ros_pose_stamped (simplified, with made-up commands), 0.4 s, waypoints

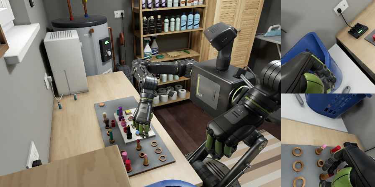R 507 60 97, -1 -1 -100, 68 73 -1, 20, tips 15 29 125, 24 64 126, 6 64 125, -10 40 65, -21 40 58. L 478 421 304, 0 1 -100, -98 19 0, 0, tips 15 -41 123, 24 -49 125, 6 -50 125, -10 -41 61, -22 -40 55. Camera 786 659 674, -34 -80 -49, -91 41 -3
right_pose: {position: {x: 0.5066, y: 0.0599, z: 0.0972}, orientation: {x: -0.366, y: -0.931, z: 0.004, w: 0.002}}
right_gripper: {position: 0.0197}
right_thumb: {thumb_x: 0.0150, thumb_y: 0.0293, thumb_z: 0.1246}
right_index: {index_x: 0.0239, index_y: 0.0638, index_z: 0.1256}
right_middle: {middle_x: 0.0062, middle_y: 0.0643, middle_z: 0.1250}
right_ring: {ring_x: -0.0097, ring_y: 0.0398, ring_z: 0.0648}
right_little: {little_x: -0.0213, little_y: 0.0396, little_z: 0.0580}
left_pose: {position: {x: 0.4783, y: 0.4213, z: 0.3038}, orientation: {x: -0.636, y: 0.772, z: 0.003, w: 0.005}}
left_gripper: {position: 0.0000}
left_thumb: {thumb_x: 0.0147, thumb_y: -0.0412, thumb_z: 0.1233}
left_index: {index_x: 0.0239, index_y: -0.0491, index_z: 0.1249}
left_middle: {middle_x: 0.0060, middle_y: -0.0501, middle_z: 0.1250}
left_ring: {ring_x: -0.0096, ring_y: -0.0414, ring_z: 0.0606}
left_little: {little_x: -0.0217, little_y: -0.0398, little_z: 0.0551}

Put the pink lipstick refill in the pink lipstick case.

right_pose: {position: {x: 0.5494, y: 0.1512, z: 0.1043}, orientation: {x: -0.445, y: -0.895, z: 0.004, w: 0.003}}
right_gripper: {position: 0.0234}
right_thumb: {thumb_x: 0.0151, thumb_y: 0.0276, thumb_z: 0.1249}
right_index: {index_x: 0.0233, index_y: 0.0656, index_z: 0.1249}
right_middle: {middle_x: 0.0062, middle_y: 0.0666, middle_z: 0.1253}
right_ring: {ring_x: -0.0097, ring_y: 0.0398, ring_z: 0.0659}
right_little: {little_x: -0.0213, little_y: 0.0387, little_z: 0.0590}
left_pose: {position: {x: 0.4779, y: 0.4212, z: 0.3042}, orientation: {x: -0.636, y: 0.772, z: 0.004, w: 0.006}}
left_thumb: {thumb_x: 0.0161, thumb_y: -0.0437, thumb_z: 0.1225}
left_index: {index_x: 0.0233, index_y: -0.0485, index_z: 0.1244}
left_middle: {middle_x: 0.0057, middle_y: -0.0488, middle_z: 0.1242}
left_ring: {ring_x: -0.0097, ring_y: -0.0415, ring_z: 0.0606}
left_little: {little_x: -0.0212, little_y: -0.0403, little_z: 0.0547}
